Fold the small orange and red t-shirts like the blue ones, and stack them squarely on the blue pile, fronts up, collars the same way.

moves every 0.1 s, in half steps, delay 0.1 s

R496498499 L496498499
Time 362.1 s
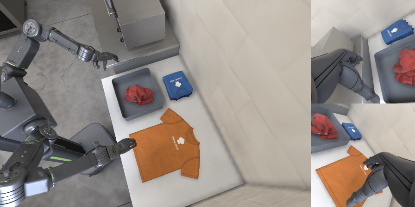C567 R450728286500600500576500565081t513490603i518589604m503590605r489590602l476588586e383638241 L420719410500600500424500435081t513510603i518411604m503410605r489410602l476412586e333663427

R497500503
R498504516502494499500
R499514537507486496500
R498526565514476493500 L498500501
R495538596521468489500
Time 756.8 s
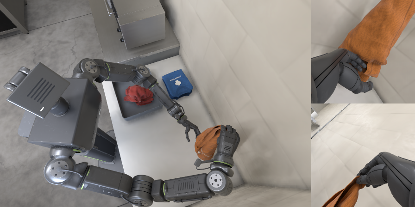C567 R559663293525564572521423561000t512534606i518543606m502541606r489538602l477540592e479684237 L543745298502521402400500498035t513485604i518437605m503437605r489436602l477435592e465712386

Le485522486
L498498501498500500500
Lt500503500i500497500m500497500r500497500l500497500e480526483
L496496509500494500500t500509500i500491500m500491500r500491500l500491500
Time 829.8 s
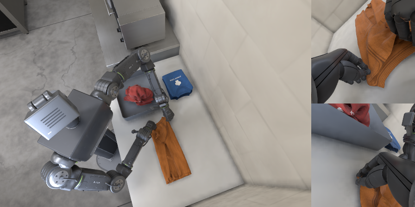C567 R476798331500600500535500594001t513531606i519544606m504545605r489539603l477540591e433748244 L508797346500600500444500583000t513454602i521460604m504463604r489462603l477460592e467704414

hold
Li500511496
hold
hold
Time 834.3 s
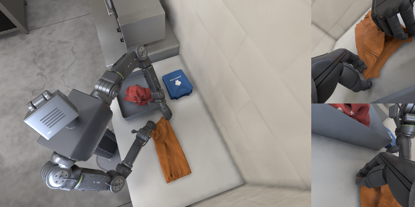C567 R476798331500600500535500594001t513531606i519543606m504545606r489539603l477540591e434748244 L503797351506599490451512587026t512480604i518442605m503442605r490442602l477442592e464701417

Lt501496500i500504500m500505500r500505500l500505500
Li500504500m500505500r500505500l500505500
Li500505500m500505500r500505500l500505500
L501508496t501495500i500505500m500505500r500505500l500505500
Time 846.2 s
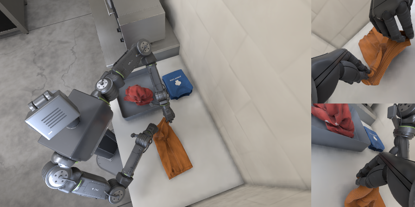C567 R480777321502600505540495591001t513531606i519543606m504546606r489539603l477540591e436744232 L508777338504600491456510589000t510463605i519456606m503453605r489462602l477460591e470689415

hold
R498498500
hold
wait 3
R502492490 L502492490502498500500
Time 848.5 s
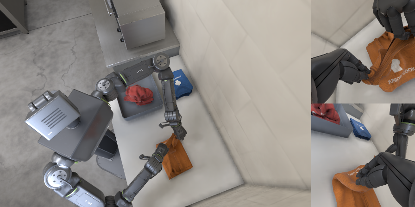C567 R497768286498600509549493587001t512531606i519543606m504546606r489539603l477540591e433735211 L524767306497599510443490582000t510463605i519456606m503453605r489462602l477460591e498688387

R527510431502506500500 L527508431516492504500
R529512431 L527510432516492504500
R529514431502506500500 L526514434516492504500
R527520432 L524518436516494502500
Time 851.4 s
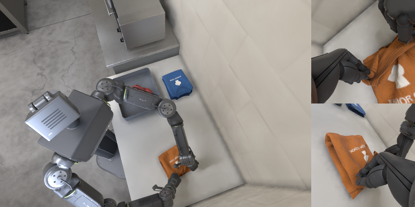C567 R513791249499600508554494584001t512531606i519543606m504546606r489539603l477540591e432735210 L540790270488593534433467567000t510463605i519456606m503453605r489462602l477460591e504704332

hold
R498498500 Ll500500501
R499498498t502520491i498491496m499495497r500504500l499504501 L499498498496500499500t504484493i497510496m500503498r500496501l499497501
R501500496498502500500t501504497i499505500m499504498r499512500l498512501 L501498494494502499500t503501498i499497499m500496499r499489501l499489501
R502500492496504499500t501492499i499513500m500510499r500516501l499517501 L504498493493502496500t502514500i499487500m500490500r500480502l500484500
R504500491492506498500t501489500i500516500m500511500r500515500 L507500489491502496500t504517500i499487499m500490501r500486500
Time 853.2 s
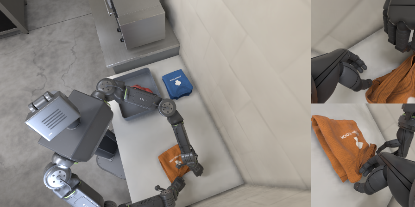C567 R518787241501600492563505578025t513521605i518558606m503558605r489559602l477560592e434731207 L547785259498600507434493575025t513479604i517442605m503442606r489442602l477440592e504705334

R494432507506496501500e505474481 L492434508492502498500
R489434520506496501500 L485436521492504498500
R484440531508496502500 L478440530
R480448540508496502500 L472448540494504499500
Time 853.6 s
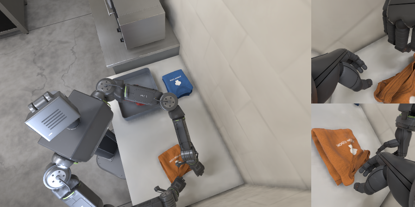C567 R518778242501600495561504579025t513521605i518558606m503558605r489559602l477560592e434728205 L546777260499600504435496576025t513479604i517442605m503442606r489442602l477440592e506700339

R476454548506496501500 L466456545494502499500
R475460553506496501500 L463462551494502499500
R472466555506496501500 L463468551494502499500
R476474550 L466476547e498482557
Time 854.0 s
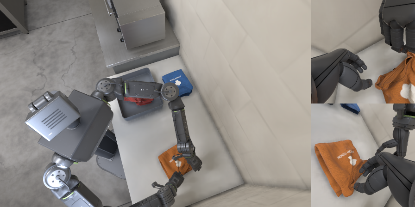C567 R514771249500600498560501580025t513521605i518558606m503558605r489559602l477560592e433727203 L541770267500600501436500577025t513479604i517442605m503442606r489442602l477440592e507696350

R480482538 L472484538498502500500
R486488525502498500500 L482490524
hold
hold
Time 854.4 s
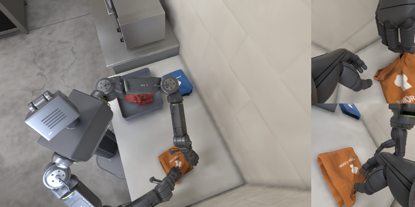C567 R512768255500600500559500581025t513521605i518558606m503558605r489559602l477560592e433727203 L537767272501600499436501577025t513479604i517442605m503442606r489442602l477440592e507693358

hold
hold
R489500503500498500500t500495500i500505500m500505500r500505500l500505500 L493504504498502500500t500498500i500501500m500502500r500501500l500501500
R478500507500496500500t500494500i500506500m500506500r500506500l500506500 L490508506498504500500t500492498i500504499m500503499
R464500514500494500500 L485518511496506499500t500497500i500501500m500502500
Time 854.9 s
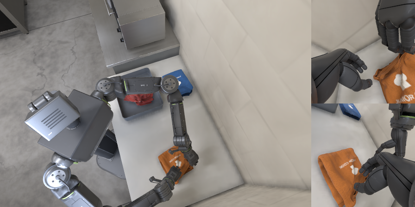C567 R511768256500600500558500581027t513520605i518559606m503559605r489560602l477562592e433727203 L537767273501600499437501577024t513479604i517442605m503442606r489442602l477440592e507693359

R452500519500492500500 L483524512497506497500t500501501
R445502524500490500500 L480530514495508497500m500499500
R442504525500488500500 L481536512495510497500t500502500
R443504529500488500500 L483542512495510495500
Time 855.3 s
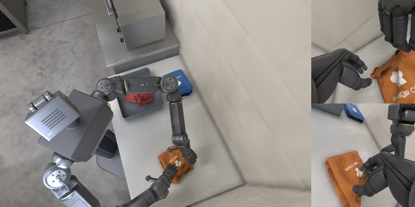C567 R505768258500600500555500583037t513515605i518564606m503564605r489564602l477566592e430728202 L535770274502600497439503579021t513477605i517444605m503444605r489443602l477441592e506696361

R446504534500488500500 L485548511495510495500
R452508538500486500500 L490552508495508495500
R457510541500484500500 L493558504495508497500
R463514540502484500500 L495560503495504497500
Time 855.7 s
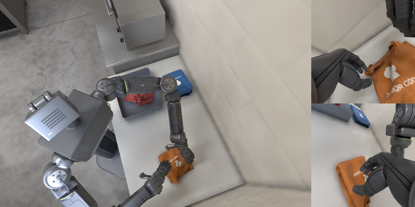C567 R497769263501600499550500587037t513515605i518564606m503564605r489564602l477566592e426730200 L533778276504600494444507582022t513478604i517444605m503443605r489443602l477441592e505701363

R467516541502484500500 L498562501
R472520538502484500500 L498560500497500497500
R474522537500484500500 L499556498497500497500
R477522534500482500500 L505544489495500497500
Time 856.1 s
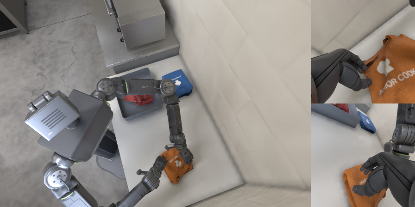C567 R492771269501600500542500591037t513515605i518564606m503564605r489564602l477566592e426732202 L533787276505600492445509583022t513478604i517444605m503443605r489443602l477441592e503708362

R481520528500482500500 L514528477495500497500
R487514521500486500500 L522514462495500497500e503512453
R492510515500488500500 L526506453497500497500e506504444
R496508509500492500500 L529502447497500497500e505500437
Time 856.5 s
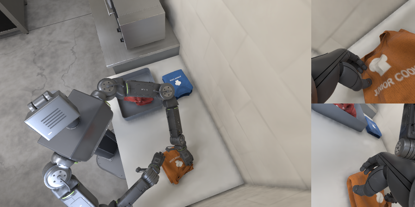C567 R489775274501600500534500594037t513515605i518564606m503564605r489564602l477566592e426733204 L535793273506599489446512583022t513478604i517444605m503443605r489443602l477441592e502713359

R496506507500492500500 L530500446497500497500e504498433
R498504510500492500500 L532498446497500497500
R500504510500492500500 L529500447497500497500
R502504511500494500500 L531500448497500495500
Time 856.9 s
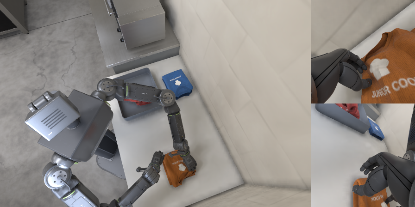C567 R489776275500600500529500596037t513515605i518564606m503564605r489564602l477566592e427734205 L540794265507599488446514583022t513478604i517444605m503443605r489443602l477441592e503713349

R503506511500494500500 L529498447495500495500
R509508515500494500500 L526488453497498497500
R513508515500492500500 L520478462499496498500
R515506516 L512462476500496500500t499500501
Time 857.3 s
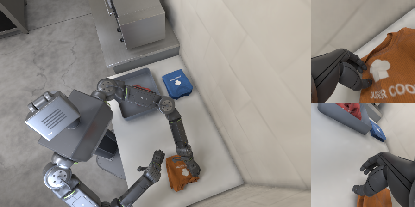C567 R490777277500600500525500597037t513515605i518564606m503564605r489564602l477566592e430734208 L545793256509599486446517582022t513478604i517444605m503443605r489443602l477441592e502712337

R514504512 L505450487502496500500
R512502511500498500500 L501440496502496500500t499500500
R510502509500498500500 L498438500502496500500t500500499
R509502506 L496446501
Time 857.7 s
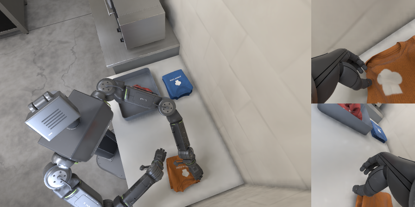C567 R492778279500600500523500597037t513515605i518564606m503564605r489564602l477566592e432734210 L547786253509599487444516581022t512478605i517444605m503443605r489443602l477441592e504706337

R507500504 L496456501501498502500e510462502
L496472501
hold
hold
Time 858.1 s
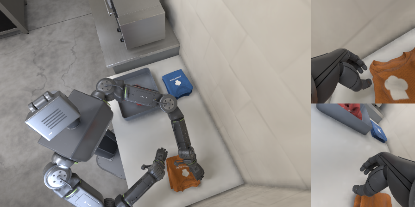C567 R494778280500600500522500597037t513515605i518564606m503564605r489564602l477566592e433734211 L547780253508599487443515581022t512478604i517444605m503443605r489443602l477441592e505702338

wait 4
L496498501
hold
hold
hold
R504500499t500495500i500504500m500504500r500505500l500504500 L494498515502500499500t501506500i500493500m500494500r500494500l500494500
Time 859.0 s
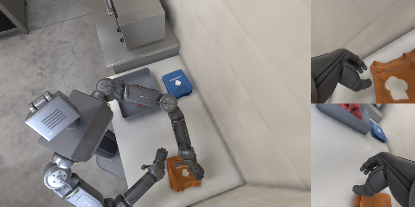C567 R494778280500600500522500597037t513515605i518564606m503564605r489564602l477566592e433734211 L546779253508599488443515581022t512478604i517444605m503443605r489443602l477441592e505702338

R513500497 L491500529t501512500i500488500m500488500r500488500l500488500
R526502494500502500500 L488500551504502499500l500490499
R534506494r500501500 L483502568506502499500l500494499
R541510492500504500500m500501500l500501500 L480504580507502498500
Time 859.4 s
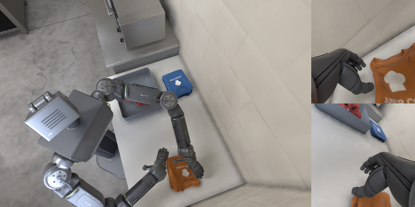C567 R496779279500600500523500597045t513510605i518568606m503568605r489569602l477570592e434734211 L545779258509599489443514581044t513488604i517433605m503432605r489432602l477431592e506702341

R543514492 L480506584509502498500
R544518490499504498500 L479508585509502498500
R544524490499506498500 L480510584509502498500
R542530490 L480522580509502498500e495498554
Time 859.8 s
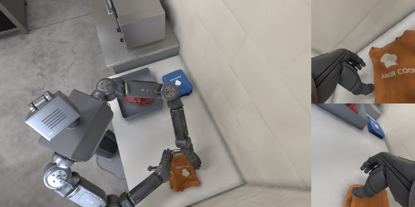C567 R503781278500600500524500597046t513510605i518568606m503569605r489569602l477571592e437733214 L543781271510599493444511582046t513490604i517432605m503431605r489431602l477429591e506701353

R537536491 L482534572509502498500
R529536493500504500500 L486538556506502499500
R520530495 L490536543
R511520497 L492524525
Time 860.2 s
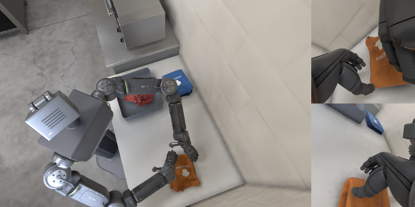C567 R509787276500600500527500596046t513510605i518568606m503569605r489569602l477571592e440734219 L541785282511599497445509583046t513490604i517432605m503431605r489431602l477429591e505702362

L495514513502500500500
hold
hold
L496498499
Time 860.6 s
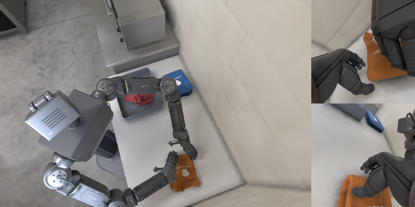C567 R510789276500600500527500596046t513510605i518568606m503569605r489569602l477571592e441734221 L540788284511599498445508583046t513490604i517432605m503431605r489431602l477429591e504703364

hold
L496498499
R498504500 L496504499
R498510500 L496510499500502500500
R498518501500498500500 L496520501500504500500
R497524503 L494526501
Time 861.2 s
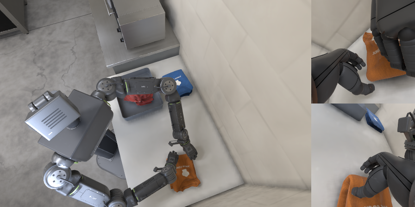C567 R510790276500600500527500596046t513510605i518568606m503569605r489569602l477571592e441734221 L540789284510599498446508584046t513490604i517432605m503431605r489431602l477429591e504704363

R497528503 L494530501500504498500
R497528505500498500500 L494532501500504498500
R497524503 L494528501
R497520503 L496522501
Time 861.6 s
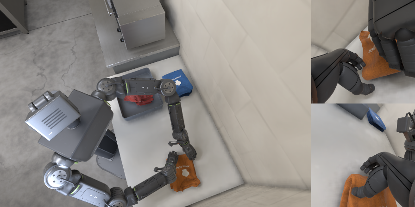C567 R510793277500600500526500596046t513510605i518568606m503569605r489569602l477571592e441735223 L540793284511599498447508585046t513490604i517432605m503431605r489431602l477429591e504707362

L494514501500502500500
hold
hold
R498500500 L498500500
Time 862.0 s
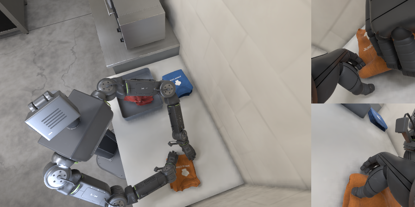C567 R510796277500600500526500597046t513510605i518568606m503569605r489569602l477571592e441736224 L539796284511599498448508585046t513490604i517432605m503431605r489431602l477429591e503709362

hold
Rt500501500
Li501500500
hold
hold
L499498498
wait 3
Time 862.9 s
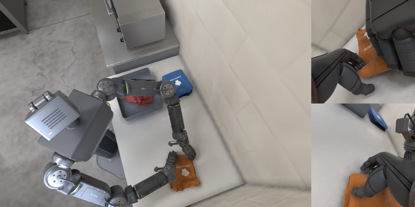C567 R510796277500600500526500597046t513510605i518568606m503569605r489569602l477571592e441736225 L539796284511599498448508585046t513490604i518432605m503431605r489431602l477429591e503709362

hold
Rt500505500i500495500m500495500r500495500l500495500 Lt500494500i500505500m500505500r500505500l500506500
hold
Ri500495500m500495500r500495500l500495500 Li500505500m500505500r500505500l500506500
Rt500504500i500494500m500495500r500495500l500495500 Lt500496500i500505500m500505500r500505500l500506500
Rt500504500i500494500m500495500r500495500l500495500 Li500505500m500505500r500505500l500506500
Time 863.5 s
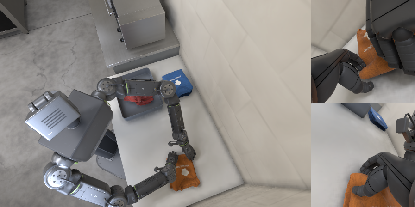C567 R510796277500600500526500597038t513513605i518563606m503564605r489564602l477566592e441736225 L539796284511599498448508585037t513485604i518436605m503436605r489436602l477435591e503709361

Rt500505500i500493500m500495500r500495500l500495500 Lt500497500i500505500m500505500r500505500l500505500
Rt500505500i500493500m500495500r500495500l500495500 Lt500497500i500505500m500505500r500505500l500505500
Rt500505500i500493500m500495500r500495500l500495500 Lt499497500i500505500m500505500r500506500l500505500
Rt500506500i500493500m500495500r500495500l500495500 Lt499497500i500505500m500505500r500506500l500505500
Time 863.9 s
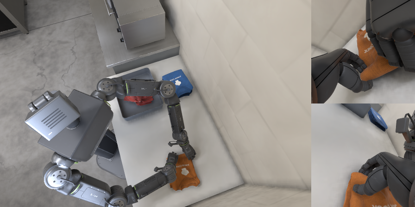C567 R510796277500600500526500597027t513517605i518555606m503558605r489558602l477560592e441736225 L539796284511599498448508585028t513482604i518441605m503442605r489442602l477442592e503709361

Rt500506500i500493500m500495500r500495500l500495500 Lt500497500i500505500m500505500r500506500l500505500
Rt500507500i500493500m500495500r500495500l500495500 Lt500496500i500505500m500505500r500506500l500505500
Rt500507499i500492499m500495500r500495500l500495500 Lt500496500i500506500m500505500r500506500l500505500
Rt500508499i500492498m500495500r500495500l500495500 Lt500496500i500506500m500505500r500506500l500505500
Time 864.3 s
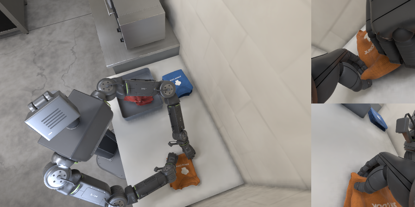C567 R510796277500600500526500597015t513522605i518548606m503552605r489552602l477553592e441736225 L539796284511599498448508585019t513478604i518445606m503448605r489449602l477449592e503709361

Rt500508500i500492498m500494500r500494500l500495500 Lt500496500i500507499m500505500r500506500l500505500
Rm500494499r500494500l500495500 Lt500495500i500508499m500506500r500506500l500505500
Rt501502499m500494499r500494500l500495500 Lt500495500i499508499m500506500r500506499l500505500
Rm500494499r500493499l500495500 Lt500494500m500506500r500505499l500505500
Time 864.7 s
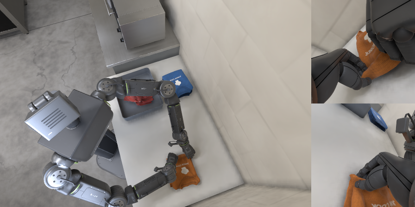C567 R510796277500600500526500597006t512525606i519543606m503546606r489546603l477547592e441736225 L539796284511599498448508585010t513475605i518451606m503454606r489457603l477455592e503709361

Rm500494499r501493499l500495500 Lt500493500i500507499m500506500
Rt500507499i499497499m500498500l500496500 Lt500492499i500507498m500505499
Rt501516496i499493497m500498498 Lt500496499i500508498
Rt502524492i498489495m501497497 Lt500488497i499506498m501505497
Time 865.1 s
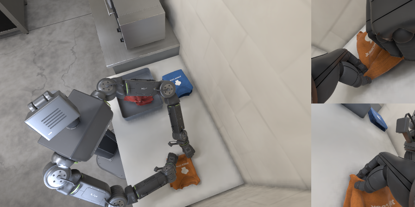C567 R510796277500600500526500597005t512523606i518541605m503542606r489540603l476541592e441736225 L539796284511599498448508585004t513474606i518456606m502459607r489462602l477460592e503709361

Rt503529489i498486493m501494496 Lt501480493i498509496m502507496
Lt503472489i498513494m502509495
Lt503471488i499513494
hold
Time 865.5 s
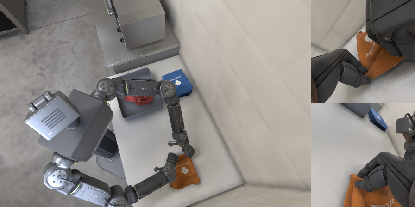C567 R510796277500600500526500597003t512526605i517542605m504542605r489541603l476541592e441736225 L539796284511599498448508585002t513474606i516459605m506459606r489462602l477460592e503709361

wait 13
R497494505500502498500 L497494503500502498500
R495486511501504496500 L498486510501502496500
R495476521503508495500 L500474518499504494500
R496468532504510493500e496498491 L502466525498506491500
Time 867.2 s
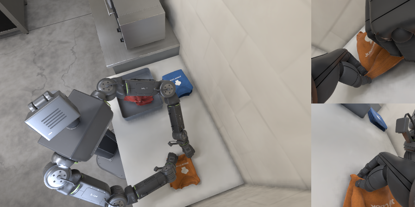C567 R510796278500600500527500596003t512527605i517542605m504542605r489541603l476541592e441736224 L539795284511599498449508586002t513474606i515459605m507460606r489462602l477460592e503708362

R497466538506514493500e498498493 L501462531498508489500
R498466543506514493500 L502464533497510489500
R501468546506516493500 L504468534497510489500
R503470546504514491500 L508470535497510489500
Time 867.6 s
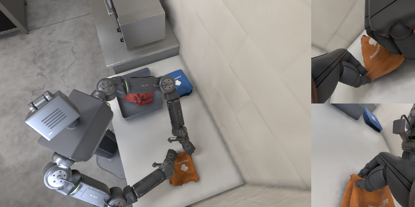C567 R510791283504600502533497594003t512527605i517542605m504542605r489541603l476540592e440736223 L540790289516599496453511587002t513474606i515459605m507460606r489462602l477460592e502706368

R505474548504516491500 L508474535498510491500
R505476548504514493500 L510476535498510491500
R507478549504514493500 L508478535498510491500
R508478549504514493500 L509480537498510491500
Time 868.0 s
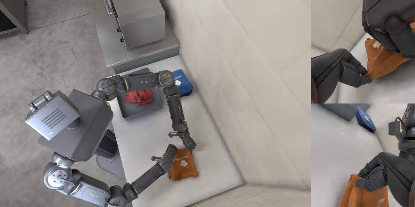C567 R512787290508600504540493591003t511527605i517542605m504542605r489541603l476540592e440737225 L542786294521598494458515590002t513474606i515459605m507460606r489462602l477460592e501703375

R508480549504514493500 L511482538498510491500
R508480549504516493500 L511482538496510491500
R510482550504516493500 L511484538496510491500
R510484550504514491500 L511486538496510491500
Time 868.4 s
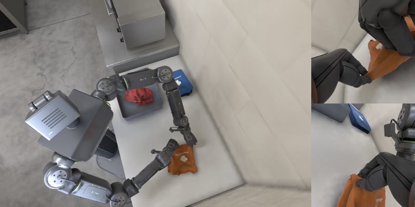C567 R513784298512599505546490588003t511527605i517542605m504542605r489541603l476540592e441738229 L544783300525596491464518591002t513474606i515459605m507459606r489462602l477460592e499701380

R512486550504512491500 L513486540498510491500
R512486550504512493500 L514488543498508491500
R512486550504510493500 L514488543496504493500
R512488550504508493500e518492535 L514490545496502493500
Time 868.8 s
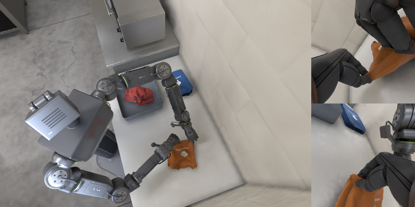C567 R516782307516598506553486584003t511527605i517542605m504542605r489541604l476540592e443739236 L547781307530595488470521593002t513473606i515459605m507459606r489462602l477460592e497700386

R514488551504506493500e526482529 L516490545496500493500
R516488551504504493500e533474527 L517490547496500491500
R517490549501504494500e534470529 L517492547496500491500
R517492549501506494500e531470532 L517492549496500491500
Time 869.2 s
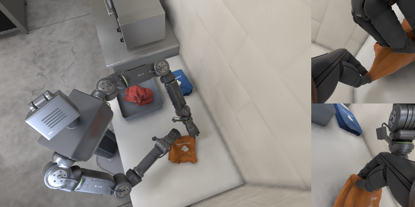C567 R519780314520598507555483582003t511527605i517542605m504543605r489541604l476540592e446737239 L549780313533593486471524593002t513473606i515459605m507459606r489462602l477460592e494700390

R517492549503506495500e531468534 L519494550496500491500
R518494546504506493500e528468536 L517494549496500493500
R515494541e523472532 L515496541498500493500
R511494530e518478527 L511496531497500495500
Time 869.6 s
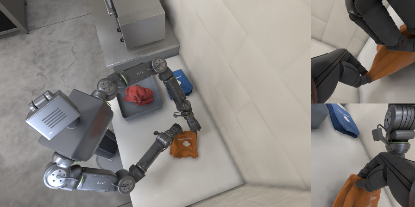C567 R522779322523597507557481580003t511527605i517542605m504543605r489541604l476540592e450732244 L552779321537591484472528592002t513473606i515459605m507459607r489462602l477460592e491701394

R506496518501502496500e512486519 L507498520
hold
hold
hold
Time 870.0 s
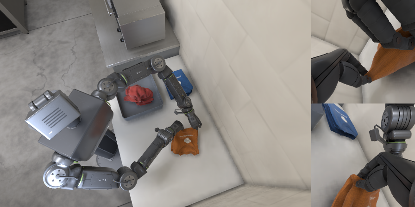C567 R524779326525597507557479579003t511527605i517542605m504543605r489541604l476540592e453730248 L554779325539590483473529592002t513473606i515459605m507459607r489462602l477460592e489702396

R496498499
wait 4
R495498497
hold
hold
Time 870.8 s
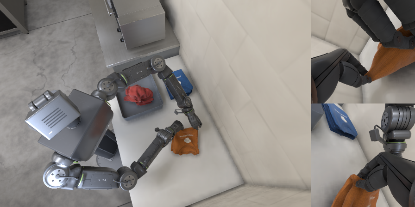C567 R524779326525597507557479579003t511527605i517542605m504543605r489542604l476540592e453730247 L554779325539590483473529592002t513473606i515459605m507459607r489462602l477460592e489702396

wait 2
R497498497 L497498497
R497498495 L497498495 B500501501
R496498491500502500500 L497498489500502498500 B500501503
R495498486 L496498484 B500502505
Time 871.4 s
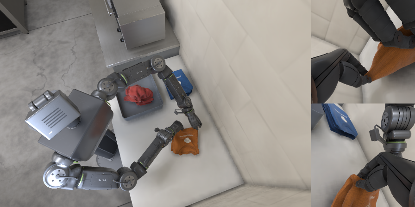C567 R524779326525597508557479579003t511527605i517542605m504543605r489542604l476540592e453730247 L554779325539590483473529592002t513473606i515459605m507459607r489462602l477460592e489702396

R494498482500504500500 L497498479 B501502506
R495498478 L496498474500504500500 B501503507
R495498472500504500500 L495498468 B501503509
R496498466500506500500 L495498462500506500500 B500504510
